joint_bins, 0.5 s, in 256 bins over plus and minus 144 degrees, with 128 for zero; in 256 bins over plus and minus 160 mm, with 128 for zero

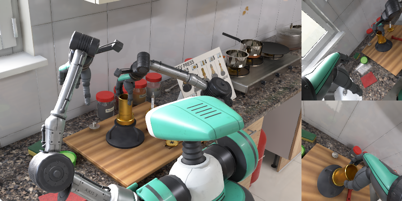R joints 127 42 -79 96 76 -97 61, 574 -156 239, 0 0 -100, 98 -18 0, 52, tips 16 12 125, 24 79 125, 5 80 125, -10 40 58, -21 40 53. L joints 155 46 -73 87 108 -110 35, 402 182 444, 0 -1 -100, -96 29 -1, 96, tips 15 12 123, 21 -106 124, 4 -106 125, -13 -107 122, -28 -104 102. Torso joints 154. Base. Camera -457 780 972, 61 -64 -47, -71 -70 4

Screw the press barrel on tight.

119 130 138 118 150 137 70 154 128 125 128 128 131 128 128 130 128 128 128 129 128 128 128 128 128 128 128 128 128 128 255 128 128 128 128 128 128 128 128 128 128 128 128 128 128 128 128 128 128 128
